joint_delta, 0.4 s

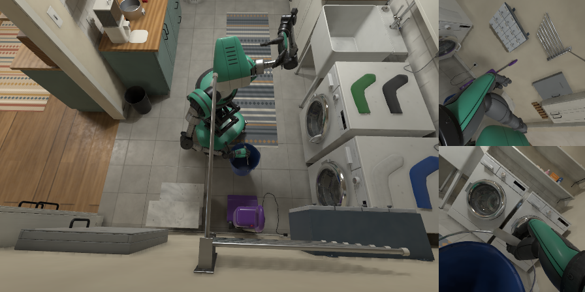R joints 27 47 -53 92 -14 19 46, 469 -81 496, 34 51 -79, 44 66 61, 0, tips 15 44 123, 21 53 125, 4 53 124, -12 49 122, -28 52 109. L joints 125 44 -17 103 -67 90 -60, 320 93 1337, -21 -97 -12, -94 16 30, 96, tips 15 12 123, 21 -106 124, 4 -106 125, -13 -107 122, -28 -104 102. Torso joints 87. Camera 737 -615 2107, -28 23 -93, 68 73 -2

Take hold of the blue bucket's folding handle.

R410535590660543361472500t502511496i499494498m500500500r500500500l500500500
